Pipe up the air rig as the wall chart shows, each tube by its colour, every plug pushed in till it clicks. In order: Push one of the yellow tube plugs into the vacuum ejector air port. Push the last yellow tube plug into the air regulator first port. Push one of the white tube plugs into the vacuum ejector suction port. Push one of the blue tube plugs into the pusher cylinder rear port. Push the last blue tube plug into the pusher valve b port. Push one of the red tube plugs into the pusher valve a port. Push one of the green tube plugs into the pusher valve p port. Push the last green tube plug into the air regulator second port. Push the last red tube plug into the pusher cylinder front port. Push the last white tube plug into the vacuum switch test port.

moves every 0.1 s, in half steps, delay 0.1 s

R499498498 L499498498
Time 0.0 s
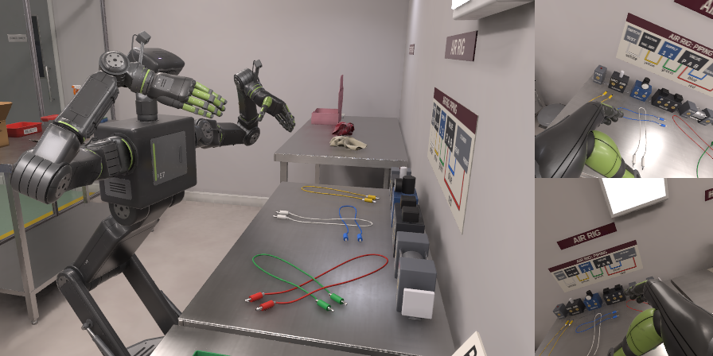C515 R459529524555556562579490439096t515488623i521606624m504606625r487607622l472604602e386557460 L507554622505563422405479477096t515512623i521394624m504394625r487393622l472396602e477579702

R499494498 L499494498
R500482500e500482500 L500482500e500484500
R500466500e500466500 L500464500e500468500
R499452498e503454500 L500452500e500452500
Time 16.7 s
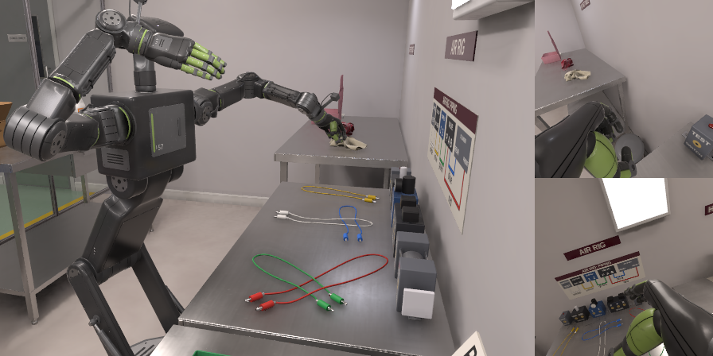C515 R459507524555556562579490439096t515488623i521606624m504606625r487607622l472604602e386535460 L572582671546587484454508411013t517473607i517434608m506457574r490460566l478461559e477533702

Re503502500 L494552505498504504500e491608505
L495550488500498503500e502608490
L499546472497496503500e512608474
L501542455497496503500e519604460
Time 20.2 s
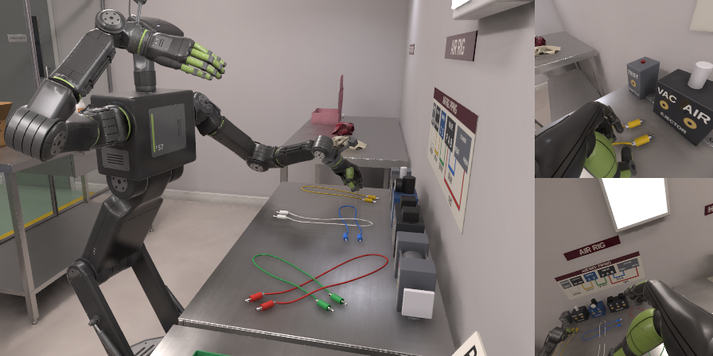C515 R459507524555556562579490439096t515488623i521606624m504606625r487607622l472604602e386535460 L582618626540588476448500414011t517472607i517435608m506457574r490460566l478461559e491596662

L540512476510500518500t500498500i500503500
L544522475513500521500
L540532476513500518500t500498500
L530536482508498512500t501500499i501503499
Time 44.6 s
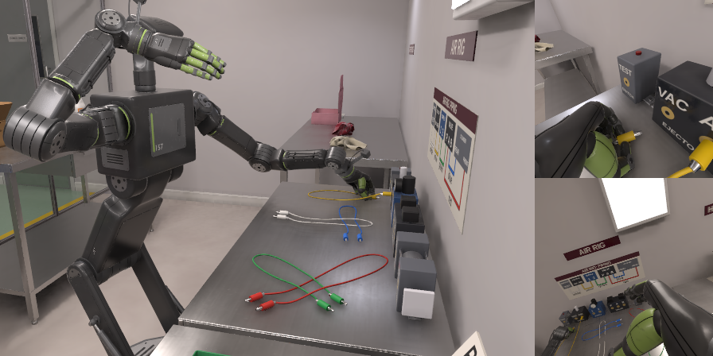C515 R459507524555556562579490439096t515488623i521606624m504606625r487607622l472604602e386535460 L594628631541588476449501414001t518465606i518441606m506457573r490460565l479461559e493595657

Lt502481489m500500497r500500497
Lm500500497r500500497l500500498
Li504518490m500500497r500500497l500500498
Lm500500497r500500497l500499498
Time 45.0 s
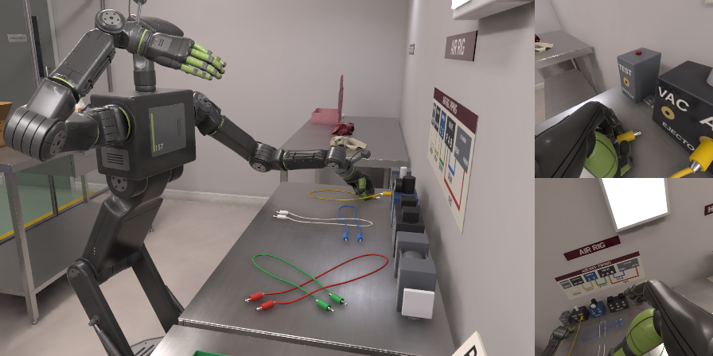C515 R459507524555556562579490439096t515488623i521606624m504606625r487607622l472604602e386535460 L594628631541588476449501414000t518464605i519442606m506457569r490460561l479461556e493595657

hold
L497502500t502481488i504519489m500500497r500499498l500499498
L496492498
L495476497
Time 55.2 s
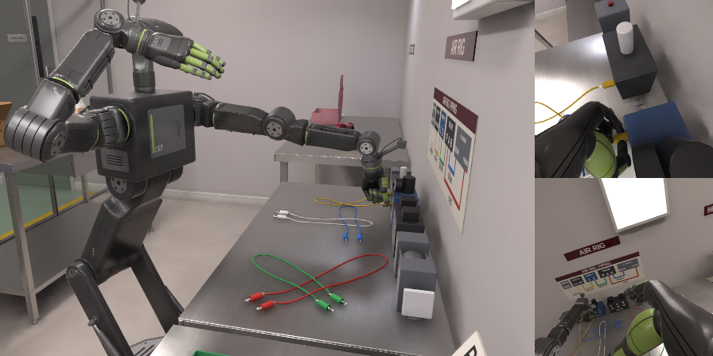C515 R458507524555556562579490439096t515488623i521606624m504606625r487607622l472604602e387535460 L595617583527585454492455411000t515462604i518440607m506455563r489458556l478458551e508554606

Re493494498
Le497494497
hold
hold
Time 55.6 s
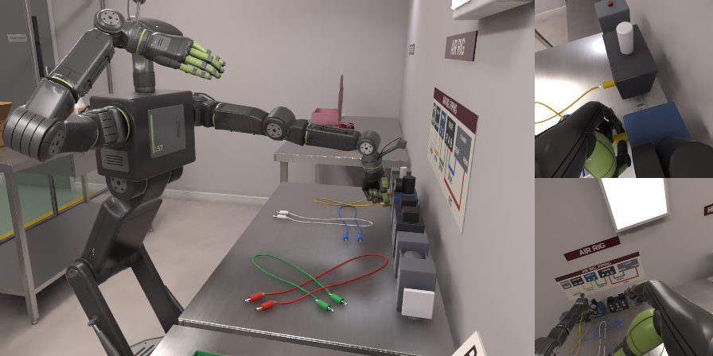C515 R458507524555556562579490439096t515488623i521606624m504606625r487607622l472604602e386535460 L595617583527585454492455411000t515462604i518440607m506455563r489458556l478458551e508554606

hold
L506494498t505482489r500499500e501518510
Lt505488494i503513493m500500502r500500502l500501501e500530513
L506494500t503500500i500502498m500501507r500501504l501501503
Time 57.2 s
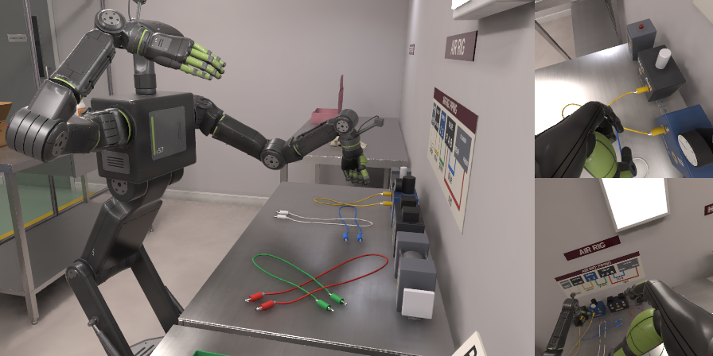C515 R458507524555556562579490439096t515488623i521606624m504606625r487607622l472604602e387536460 L577600589527584454490455411013t517473606i517433608m506457574r490460566l479460559e505583625

L464454507e529438583
L479460503e522444547
L499460496e518450508
L518474490e512462487
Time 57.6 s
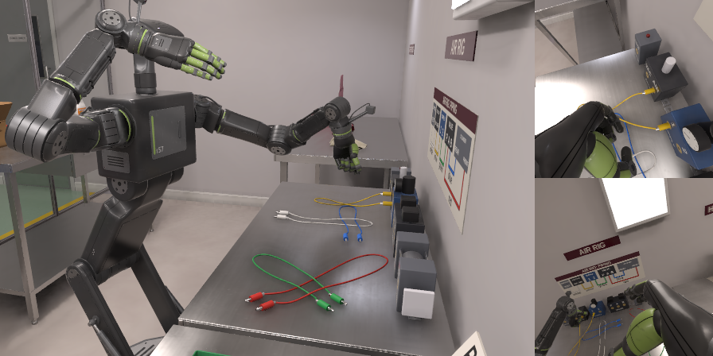C515 R459507524555556562579490439096t515488623i521606624m504606625r487607622l472604602e386536460 L572591590528584454490455411013t517473606i517433608m506457574r490460566l479460559e510574638

L525490489
L516500494
hold
L498496504500500500500
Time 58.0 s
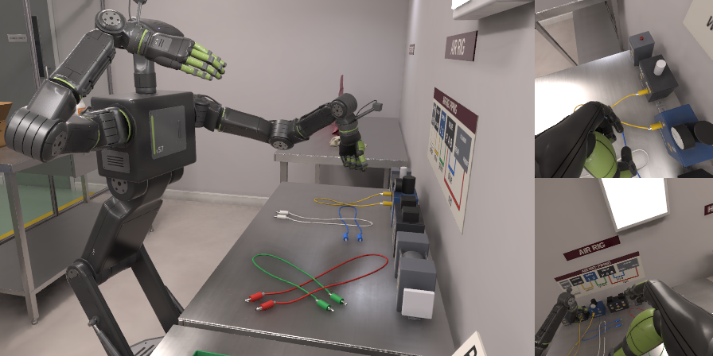C515 R459507523555556562579490439096t515488623i521606624m504606625r487607622l472604602e386535460 L577590588527584454490455411013t517473606i517433608m506457574r490460566l479460559e511568636

hold
hold
hold
hold
L499500498
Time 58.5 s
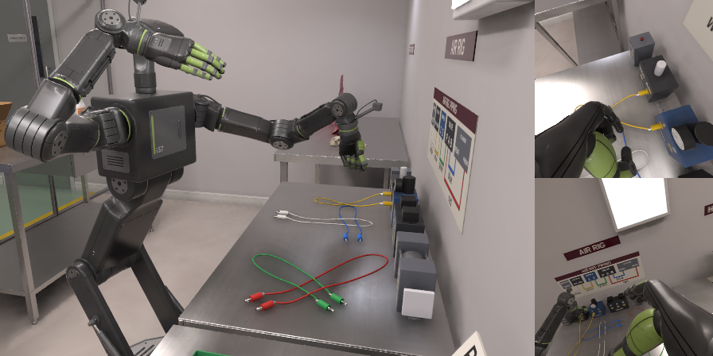C515 R459507524555556562579490439096t515488623i521606624m504606625r487607622l472604602e386535460 L576590588527584454490455411013t517473606i517433608m506457574r490460566l479460559e511568636

L500500497
hold
hold
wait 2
L496498501498504501500
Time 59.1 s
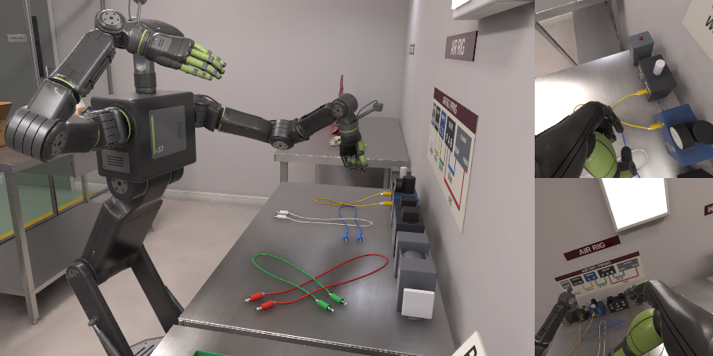C515 R459507524555556562579490439096t515488623i521606624m504606625r487607622l472604602e386535460 L577590587527584454490455411013t517473606i517433608m506457574r490460566l479460559e511568635

L493500498500510503500
L490504495501518504500
L486506493501524507500
L484508493502532509500
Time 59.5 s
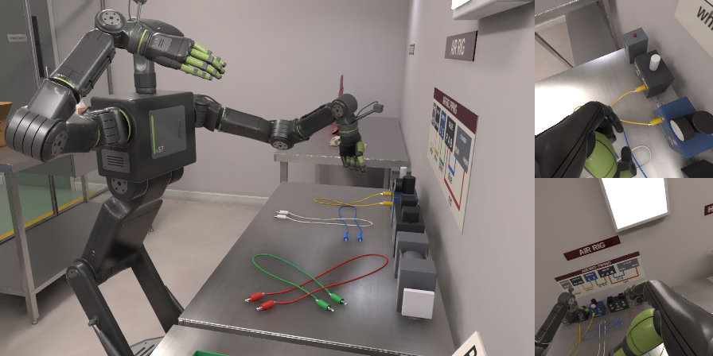C515 R459507524555556562579490439096t515488623i521606624m504606625r487607622l472604602e386535460 L575591586520585452483454413013t517473606i517433608m506457574r490460566l479460559e511568636

L479510491501538510500
L474512488499544511500e502496514
L471512488499552511500
L465512490499558511500
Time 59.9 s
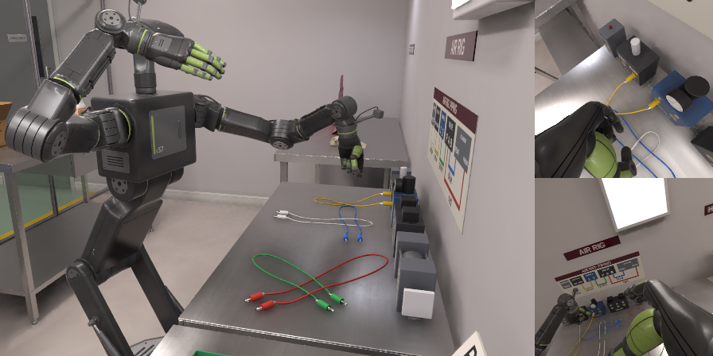C515 R459507524555556562579490439096t515488623i521606624m504606625r487607622l472604602e386535460 L570594584498586449461453421013t517473606i517433608m506457574r490460566l479460559e511569638

L461512489498562513500
L457512490495566512500e499500517
L454512492493570514500e498496523
L452510496492576512500e498498520
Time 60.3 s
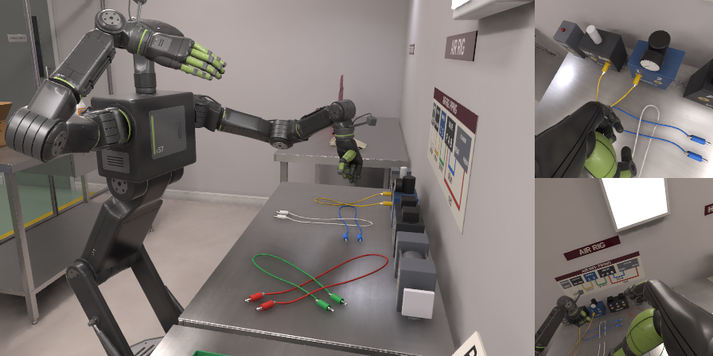C515 R459507524555556562579490439096t515488623i521606624m504606625r487607622l472604602e386535460 L560597581466583456434446448013t517473606i517433608m506457574r490460566l479460559e511569641

L449508499489576509500e497504518
L448506500485578507500e497502521
L449504505482580507500e497500521
L450502506481580506500e497500518
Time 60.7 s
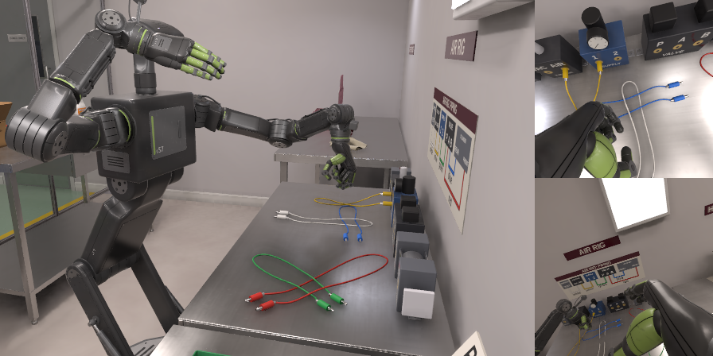C515 R459507524555556562579490439096t515488623i521606624m504606625r487607622l472604602e386536460 L548599581440577477422438496013t517473606i517433608m506457574r490460566l479460559e510569646

L450502509477578504500e495500522
L452502509476576502500e496500520
L455500512473572502500e496500520
L458500512469572500500e494502521
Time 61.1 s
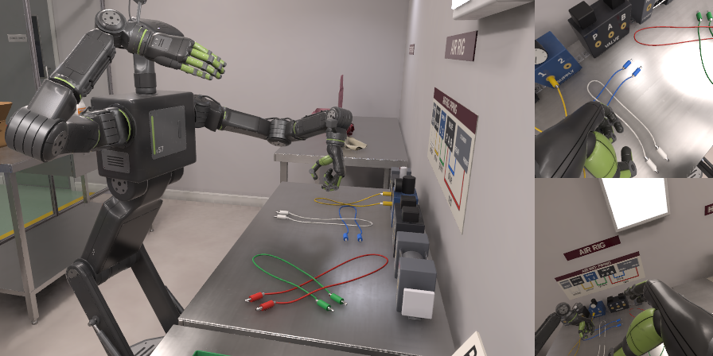C515 R459507524555556562579490439096t515488623i521606624m504606625r487607622l472604602e386535460 L538599584432573503437440549013t517473606i517433608m506457574r490460566l479460559e510569651

L462498514469566498500e496500520
L465496512468562496500e496500517
L467496510466558497500e496498517
L471496509465552496500e494500518
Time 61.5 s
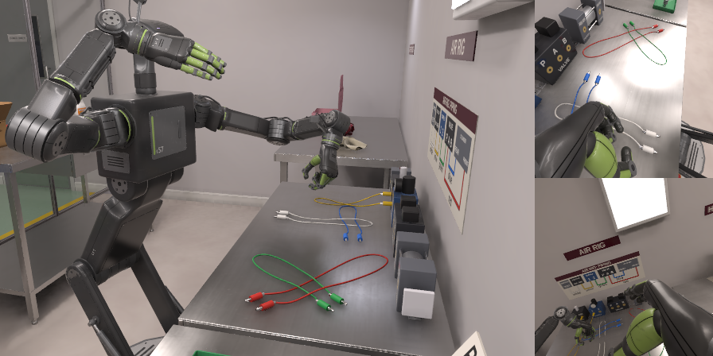C515 R459507524555556562579490439096t515488623i521606624m504606625r487607622l472604602e387536460 L530600587438577518471457585013t517473606i517433608m506457574r490460566l479460559e509569655

L474496509466548495500e495502515
L477496507469542495500e496500511
L478498505470536496500e496500511
L483496504473530497500e498498510
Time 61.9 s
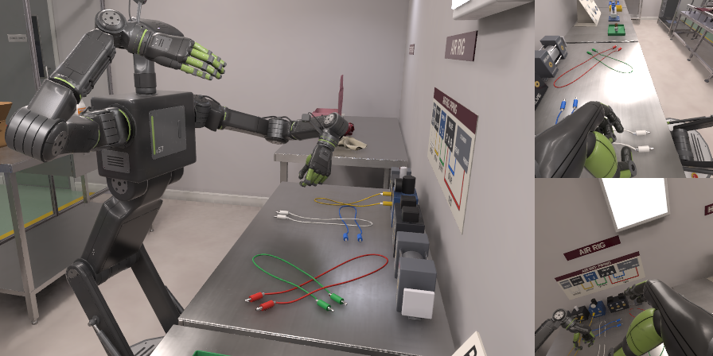C515 R459507524555556562579490439096t515488623i521606624m504606625r487607622l472604602e386536460 L525599588448583518501480598013t517473606i517433608m506457574r490460566l479460559e507569659

L485496505476526497500e498500507
L487496503480522496500e498498507
L489498502485516497500
L493496501489510499500
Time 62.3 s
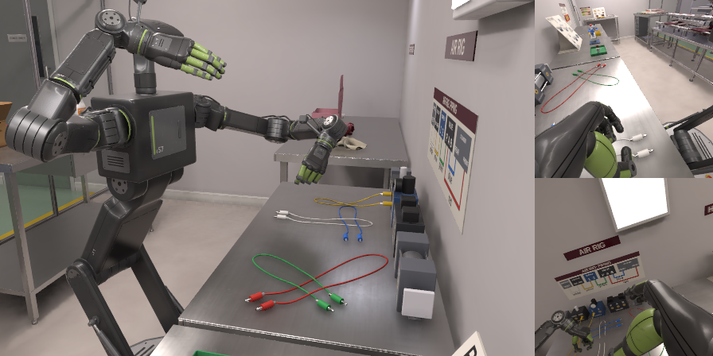C515 R459507524555556562579490439096t515488623i521606624m504606625r487607622l472604602e386536460 L523599588453587513520496598013t517473606i517433608m506457574r490460566l479460559e507569661

L496496501493506498500
hold
hold
Re492494499 L500522503e496500498
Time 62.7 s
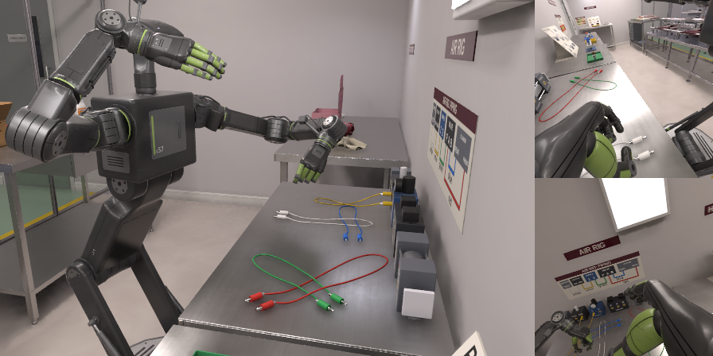C515 R459507524555556562579490439096t515488623i521606624m504606625r487607622l472604602e387536460 L522599588455588511523500597013t517473606i517433608m506457574r490460566l479460559e506570662

L501548502498500501500e493512495
L500564500e492522494
L500570500e493526495
L497556500
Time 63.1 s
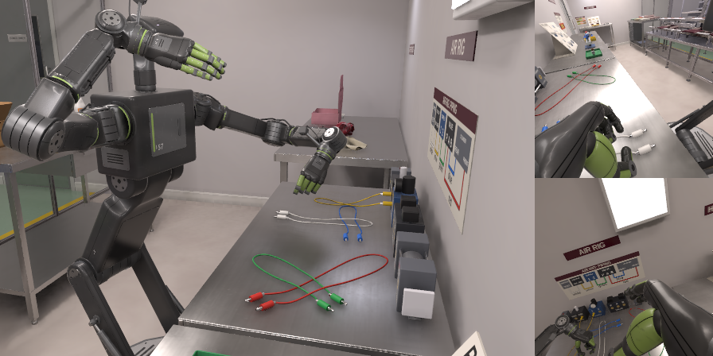C515 R459507524555556562579490439096t515488623i521606624m504606625r487607622l472604602e385535460 L523610588454588511524500597013t517473606i517433608m506457574r490460566l479460559e505572661

L494542502
L494520502
hold
hold
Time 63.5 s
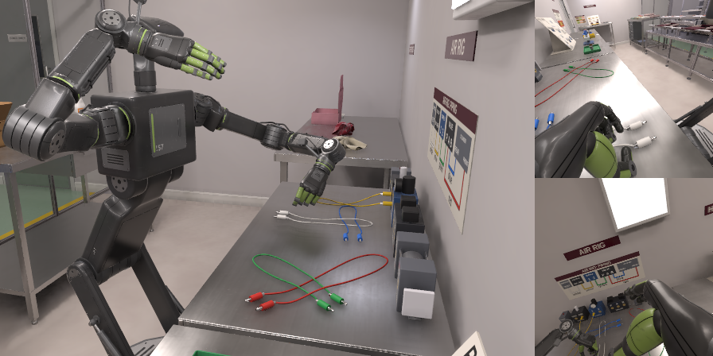C515 R459507524555556562579490439096t515488623i521606624m504606625r487607622l472604602e385535460 L522618589454588511524500597013t517473606i517433608m506457574r490460566l479460559e504575661

hold
L484510506500498500500
L471522512500494500500
L465534514500494500500
L469538513500496500500
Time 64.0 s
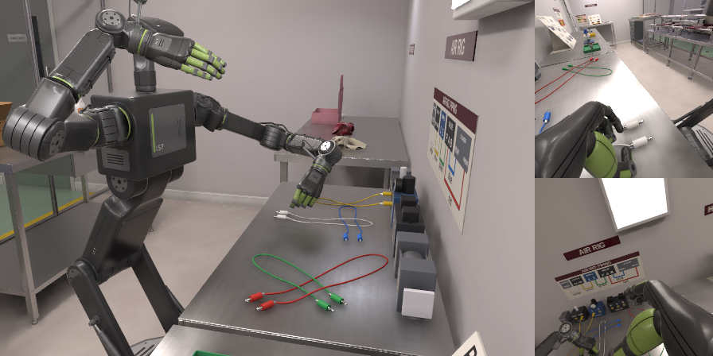C515 R459507524555556562579490439096t515488623i521606624m504606625r487607622l472604602e385535460 L519621589454588510522500598013t517473606i517433608m506457574r490460566l479460559e502577664

L478536508
L488528505500498500500
L494514502
hold
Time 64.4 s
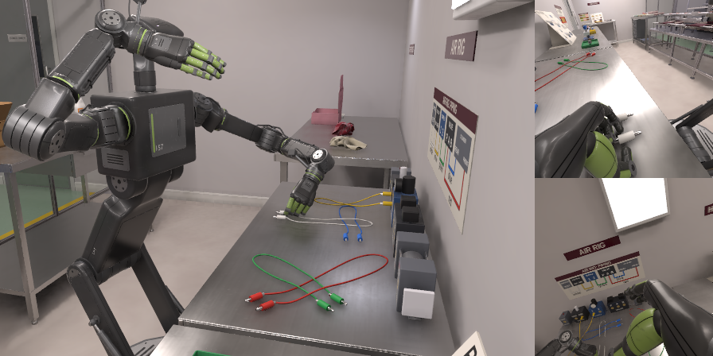C515 R459507524555556562579490439096t515488623i521606624m504606625r487607622l472604602e385535460 L514628591454588510520500598013t517473606i517433608m506457574r490460566l479460559e499579668

hold
Lt500496500i501505500
hold
L497500500t500496500i500505500
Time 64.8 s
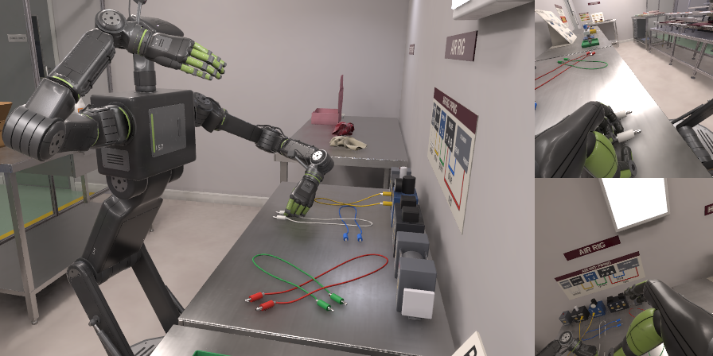C515 R459507524555556562579490439096t515488623i521606624m504606625r487607622l472604602e385535460 L514629591454588510520500598012t517472606i518435608m506457574r490460566l479460559e499580668

Li500505500
Li501505500
Lt500498500i501505499
Lt500499500i500501499
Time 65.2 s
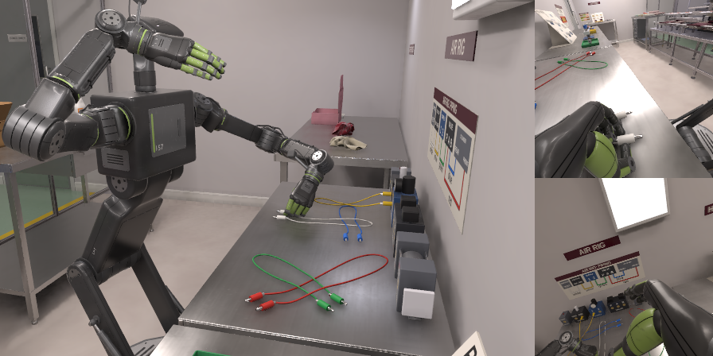C515 R459507524555556562579490439096t515488623i521606624m504606625r487607622l472604602e385535460 L514629591454588509520500598005t518468606i518441608m506457574r490460566l479460559e499580668

Lt500493497i501508496m500500499r500500499l500500499
Lt501485492i503515491m500500497r500500497l500500497
Lt502482490i504518489m500500497
L498498501t502486493i503513493m500500497r500500497l501500497
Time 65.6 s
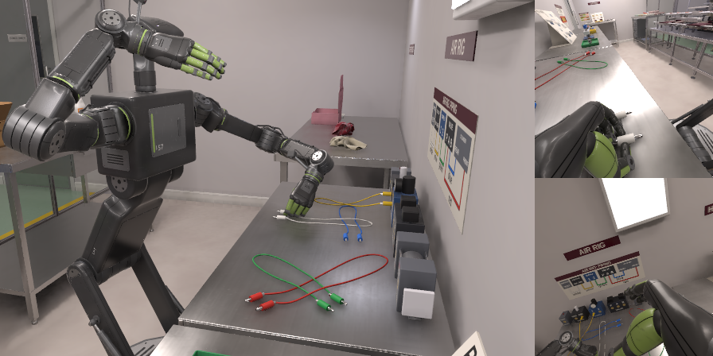C515 R459507524555556562579490439096t515488623i521606624m504606625r487607622l472604602e385535460 L514629591454588510520500598002t518467606i519443607m506457572r490460564l479460558e499580668

Lt501490496i502509496m500500497r500500497
Lm500500497l501499498
Lt500490495i502510495m500500497r500499497l500500498
Lm500500497l500500498
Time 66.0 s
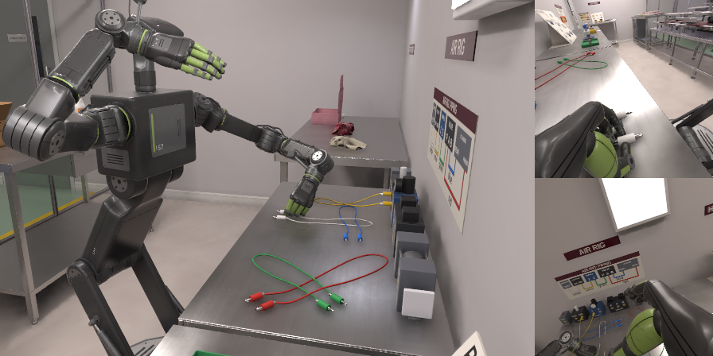C515 R459507524555556562579490439096t515488623i521606624m504606625r487607622l472604602e385535460 L514629591454588510520500598002t518467607i520444608m507457568r490460561l479460555e499580668

hold
L498492501m500500497r500499497l500499498
L498482501
L498470501
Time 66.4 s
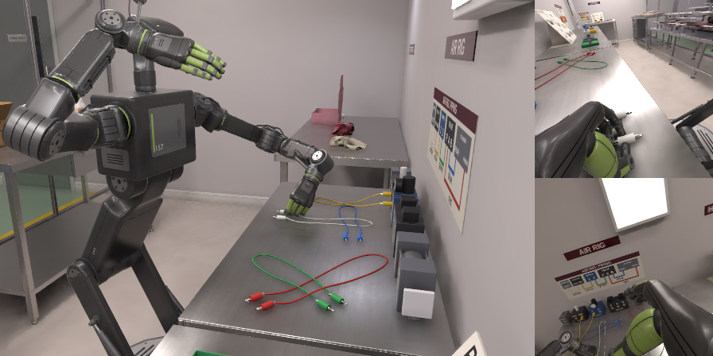C515 R459507524555556562579490439096t515488623i521606624m504606625r487607622l472604602e385535460 L514629591454588510520500598002t518466607i519444608m507457565r490459558l479460553e499579668

L498460501m500499499r500499499l500499499
L498452501
L498446501
L498448501
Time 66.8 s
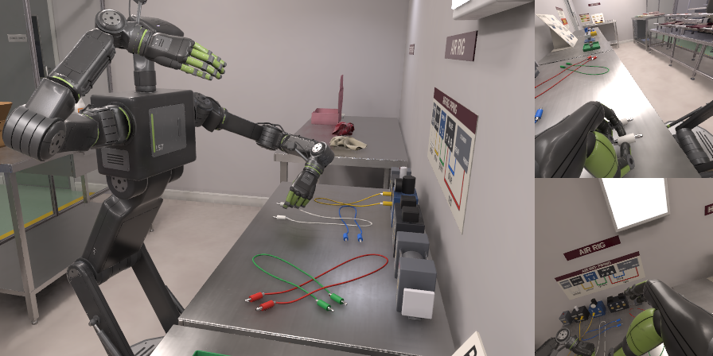C515 R459507524555556562579490439096t515488623i521606624m504606625r487607622l472604602e385535460 L514621591454588509520500598002t518466607i519444608m507456563r490458556l478458551e500577669

L498454501
L497470503
hold
hold
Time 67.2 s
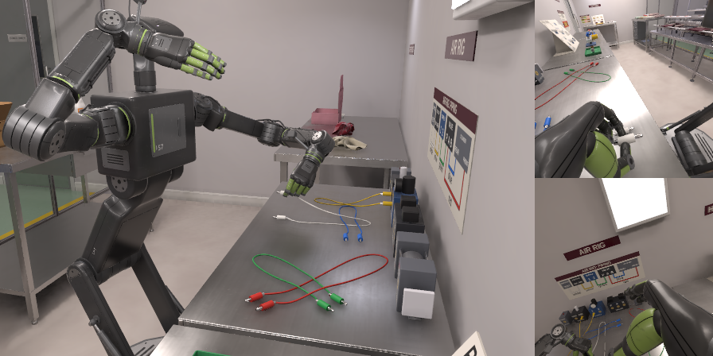C515 R459507524555556562579490439096t515488623i521606624m504606625r487607622l472604602e385535460 L514612591454588509519500598002t518466607i519444608m507456563r490457556l478458551e501574670

hold
B500505498
B501517491
B503531484
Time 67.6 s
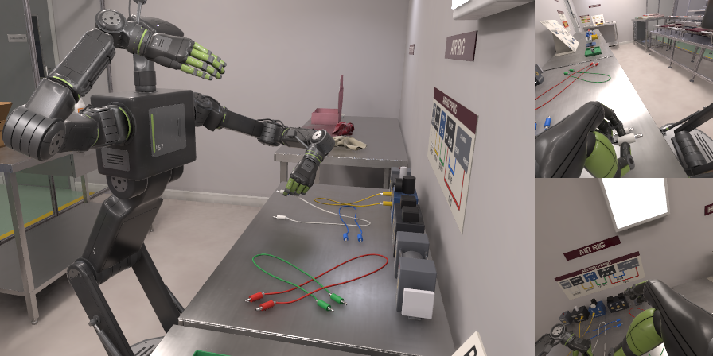C515 R459507524555555562579490439096t515488623i521606624m504606625r487607622l472604602e386535460 L514611591454588509520500598002t518466607i519444608m507456563r490457556l478458551e501574670

B504541479
B504544478
B503539480
B502527486
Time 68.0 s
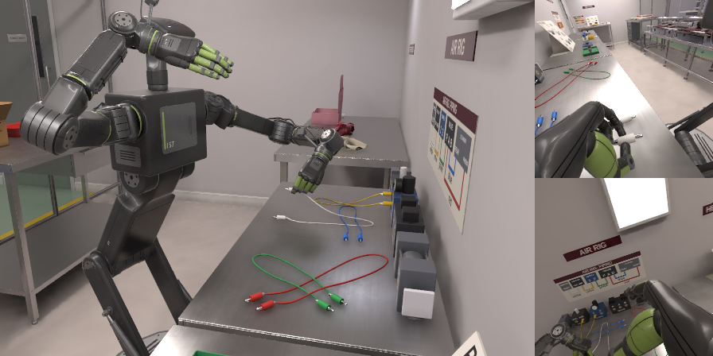C515 R464507535559556559575490435096t515488623i521606624m504606625r487607622l472604602e388534475 L523612599454588512525500597002t518466607i519444608m507456563r490457556l478458551e514574678

B501512493
hold
hold
hold
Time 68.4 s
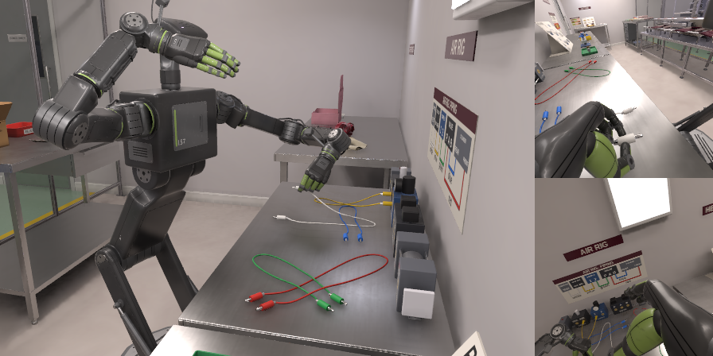C515 R466507539560556557573490433096t515488623i521606624m504606625r487607622l472604602e386536481 L527612602454588513528500596002t518466607i519444608m507456563r490457556l478458551e520574681

hold
hold
hold
hold
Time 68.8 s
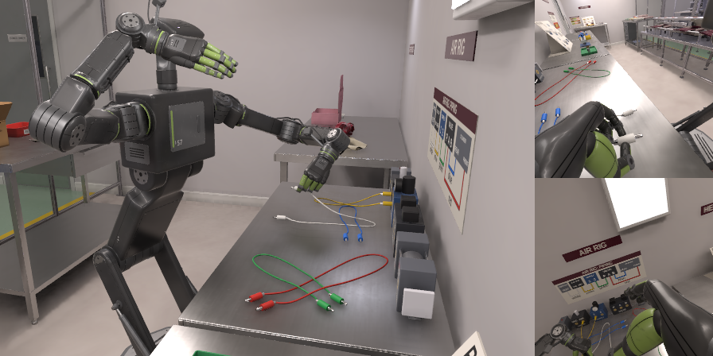C515 R466507539560556557573490433096t515488623i521606624m504606625r487607622l472604602e387535481 L527612601455588513528500596002t518466607i519444608m507456563r490457556l478458551e520574681

hold
hold
L500496500
L509490508
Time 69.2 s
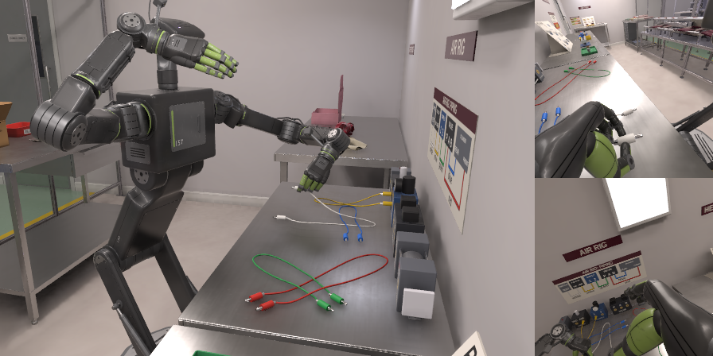C515 R466507539560556557573490433096t515488623i521606624m504606625r487607622l472604602e387535481 L527612601455588513528500596002t518466607i519444608m507456563r490457556l478458551e520574681

L519482513500498500500
L527484516502486499500
L530490516504472499500
L530494516507460499500
